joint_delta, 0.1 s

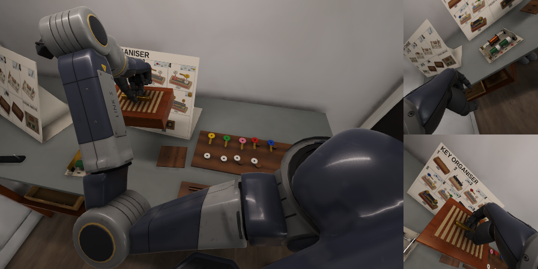R joints -53 75 43 86 -82 -97 18, 542 -120 248, 2 -3 -100, 74 -67 4, 5, tips 15 36 125, 23 55 125, 7 56 126, -10 43 56, -22 42 51. L joints 57 80 -68 76 85 -81 -25, 558 323 150, -8 12 -99, -77 63 14, 18, tips 15 -24 124, 15 -70 125, 7 -44 74, -10 -40 66, -21 -39 59. Torso joints 509. Base. Head -34 50. Camera 98 -41 566, 54 -36 -76, -56 -83 0

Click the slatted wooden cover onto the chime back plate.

R472474510436512521601495t503521492i498488496m498490495r500500500l501500500 L500501501500501499500501t500501500i500500500m500500500r500500500l500500500 B500500500 E501500
